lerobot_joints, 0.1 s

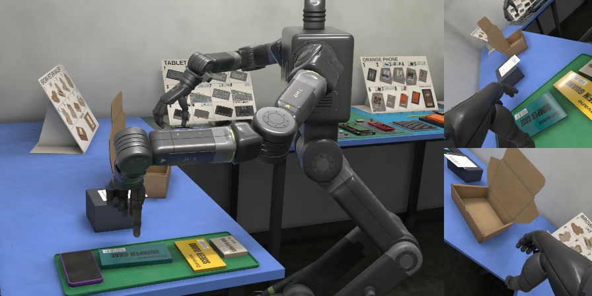R joints 58 67 -66 125 54 -60 36, 425 -221 143, 0 0 -100, 91 42 0, 62, tips 15 8 124, 21 85 125, 4 85 125, -12 86 122, -27 88 109. L joints 50 60 -34 51 101 -91 -92, 459 511 98, 0 0 -100, -29 96 0, 96, tips 15 12 123, 24 -106 124, 6 -106 126, -10 -40 71, -22 -39 62. Torso joints 283. Base. Camera 290 1723 623, -2 -96 -28, -100 1 4
{"right_j1.pos": 58.3, "right_j2.pos": 66.9, "right_j3.pos": -65.5, "right_j4.pos": 125.4, "right_j5.pos": 54.3, "right_j6.pos": -60.0, "right_j7.pos": 36.1, "right_grip.pos": 65, "right_thumb_x.pos": 14.7, "right_thumb_y.pos": 8.0, "right_thumb_z.pos": 124.1, "right_index_x.pos": 20.8, "right_index_y.pos": 85.4, "right_index_z.pos": 125.2, "right_middle_x.pos": 3.6, "right_middle_y.pos": 84.9, "right_middle_z.pos": 124.9, "right_ring_x.pos": -12.4, "right_ring_y.pos": 85.9, "right_ring_z.pos": 121.5, "right_little_x.pos": -27.2, "right_little_y.pos": 88.1, "right_little_z.pos": 109.5, "left_j1.pos": 49.6, "left_j2.pos": 59.6, "left_j3.pos": -34.0, "left_j4.pos": 50.9, "left_j5.pos": 100.7, "left_j6.pos": -91.2, "left_j7.pos": -91.7, "left_grip.pos": 100, "left_thumb_x.pos": 14.6, "left_thumb_y.pos": 11.6, "left_thumb_z.pos": 123.2, "left_index_x.pos": 23.6, "left_index_y.pos": -106.0, "left_index_z.pos": 124.2, "left_middle_x.pos": 5.9, "left_middle_y.pos": -105.7, "left_middle_z.pos": 125.6, "left_ring_x.pos": -10.0, "left_ring_y.pos": -39.6, "left_ring_z.pos": 71.3, "left_little_x.pos": -21.7, "left_little_y.pos": -38.8, "left_little_z.pos": 62.2, "t1.pos": 283.5, "forward.pos": 0.0, "left.pos": 0.0, "turn_left.pos": 0.0}

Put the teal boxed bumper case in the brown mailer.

{"right_j1.pos": 58.3, "right_j2.pos": 66.8, "right_j3.pos": -65.5, "right_j4.pos": 125.3, "right_j5.pos": 54.3, "right_j6.pos": -60.0, "right_j7.pos": 36.1, "right_grip.pos": 64, "right_thumb_x.pos": 14.8, "right_thumb_y.pos": 8.1, "right_thumb_z.pos": 124.2, "right_index_x.pos": 20.7, "right_index_y.pos": 85.6, "right_index_z.pos": 125.2, "right_middle_x.pos": 3.6, "right_middle_y.pos": 85.0, "right_middle_z.pos": 125.0, "right_ring_x.pos": -12.3, "right_ring_y.pos": 85.4, "right_ring_z.pos": 121.5, "right_little_x.pos": -27.2, "right_little_y.pos": 88.1, "right_little_z.pos": 109.5, "left_j1.pos": 49.3, "left_j2.pos": 59.1, "left_j3.pos": -34.0, "left_j4.pos": 50.2, "left_j5.pos": 100.5, "left_j6.pos": -90.8, "left_j7.pos": -92.3, "left_grip.pos": 100, "left_thumb_x.pos": 14.6, "left_thumb_y.pos": 7.6, "left_thumb_z.pos": 124.2, "left_index_x.pos": 23.6, "left_index_y.pos": -102.0, "left_index_z.pos": 125.2, "left_middle_x.pos": 5.9, "left_middle_y.pos": -101.7, "left_middle_z.pos": 125.7, "left_ring_x.pos": -10.0, "left_ring_y.pos": -40.6, "left_ring_z.pos": 66.3, "left_little_x.pos": -20.7, "left_little_y.pos": -38.8, "left_little_z.pos": 59.2, "t1.pos": 283.5, "forward.pos": 0.1, "left.pos": 0.0, "turn_left.pos": 0.0}
